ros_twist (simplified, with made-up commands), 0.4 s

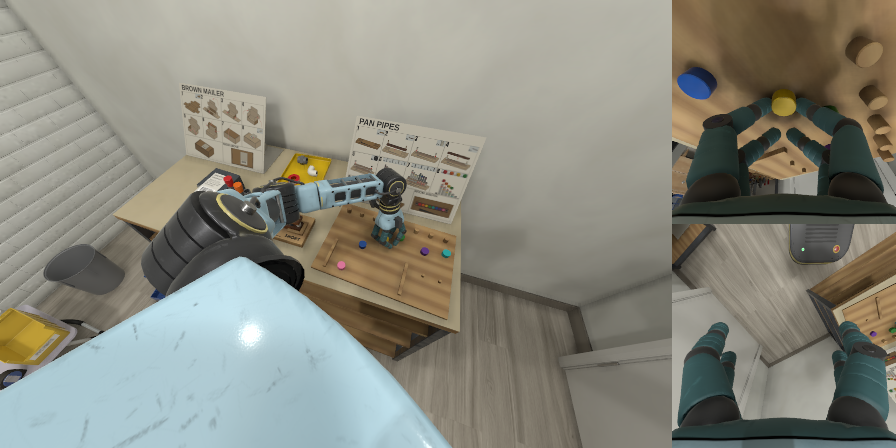R 365 -263 406, 0 0 -100, 0 100 0, 112, tips 19 -66 131, 19 66 131, -19 66 131, -19 -66 131. L 486 273 29, -3 -26 -97, 99 -12 0, 20, tips 19 18 130, 19 -18 131, -19 -11 129, -19 11 129. Base. Head 52 53. Camera 99 59 659, 37 48 -80, 79 -61 0

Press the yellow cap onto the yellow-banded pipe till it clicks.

right_twist: {linear: {x: 0.000, y: 0.000, z: 0.000}, angular: {x: 0.00, y: 0.00, z: 0.00}}
right_gripper: {position: 0.112}
right_thumb: {thumb_x: 0.000, thumb_y: 0.000, thumb_z: 0.000}
right_index: {index_x: 0.000, index_y: 0.000, index_z: 0.000}
right_middle: {middle_x: 0.000, middle_y: 0.000, middle_z: 0.000}
right_ring: {ring_x: 0.000, ring_y: 0.000, ring_z: 0.000}
left_twist: {linear: {x: -0.025, y: 0.031, z: 0.075}, angular: {x: 0.00, y: 0.00, z: 0.02}}
left_gripper: {position: 0.005}
left_thumb: {thumb_x: 0.000, thumb_y: 0.008, thumb_z: 0.004}
left_index: {index_x: 0.000, index_y: -0.014, index_z: 0.007}
left_middle: {middle_x: 0.000, middle_y: -0.014, middle_z: 0.006}
left_ring: {ring_x: 0.000, ring_y: 0.014, ring_z: 0.006}
cmd_vel: {linear: {x: 0.000, y: 0.000}, angular: {z: 0.000}}
head: {pan: 0.00, tilt: 0.00}
